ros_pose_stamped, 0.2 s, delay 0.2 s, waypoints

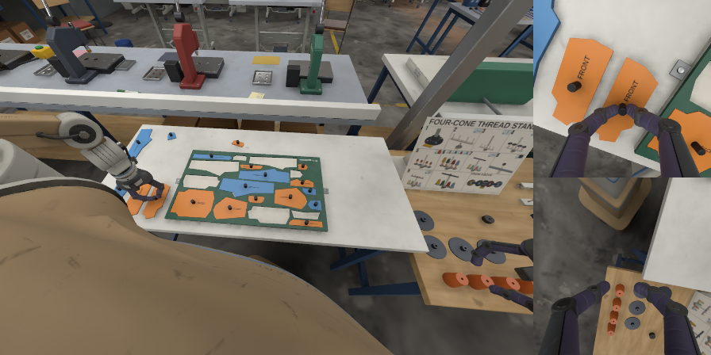R 328 -357 180, 0 0 -100, 84 54 0, 34, tips 0 -26 146, 0 25 146. L 154 538 25, 0 0 -100, 79 -61 0, 8, tips 0 13 146, 0 -11 146. Base. Head 28 56. Camera 79 34 602, 49 26 -83, 47 -88 0
right_pose: {position: {x: 0.3284, y: -0.3568, z: 0.1805}, orientation: {x: -0.480, y: -0.877, z: -0.001, w: 0.002}}
right_gripper: {position: 0.0339}
right_thumb: {thumb_x: 0.0000, thumb_y: -0.0255, thumb_z: 0.1455}
right_index: {index_x: 0.0000, index_y: 0.0250, index_z: 0.1462}
left_pose: {position: {x: 0.1536, y: 0.5382, z: 0.0250}, orientation: {x: 0.896, y: 0.443, z: 0.000, w: 0.003}}
left_gripper: {position: 0.0076}
left_thumb: {thumb_x: 0.0000, thumb_y: 0.0130, thumb_z: 0.1456}
left_index: {index_x: 0.0000, index_y: -0.0112, index_z: 0.1463}
base: {forward: 0.0000, left: 0.0000, turn_left: 0.000}
head: {pan: 0.488, tilt: 0.978}

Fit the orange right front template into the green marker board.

right_pose: {position: {x: 0.3280, y: -0.3570, z: 0.1807}, orientation: {x: -0.480, y: -0.877, z: -0.002, w: 0.002}}
right_gripper: {position: 0.0349}
right_thumb: {thumb_x: 0.0000, thumb_y: -0.0247, thumb_z: 0.1455}
right_index: {index_x: 0.0000, index_y: 0.0260, index_z: 0.1460}
left_pose: {position: {x: 0.1549, y: 0.5338, z: 0.0543}, orientation: {x: 0.897, y: 0.442, z: -0.001, w: 0.003}}
left_gripper: {position: 0.0006}
left_thumb: {thumb_x: 0.0000, thumb_y: 0.0026, thumb_z: 0.1416}
left_index: {index_x: 0.0000, index_y: 0.0039, index_z: 0.1400}
